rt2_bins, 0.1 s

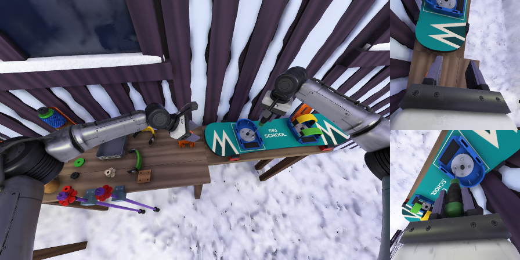R 576 -361 228, 0 0 -100, 62 79 0, 29. L 536 -35 207, 0 -71 -71, -100 0 0, 50. Base. Head -6 55. Camera 232 -8 662, 57 -6 -82, -11 -99 0

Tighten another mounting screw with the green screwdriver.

0 128 128 128 128 128 172 254 128 128 128 128 128 128 119 128 128 128 128 128
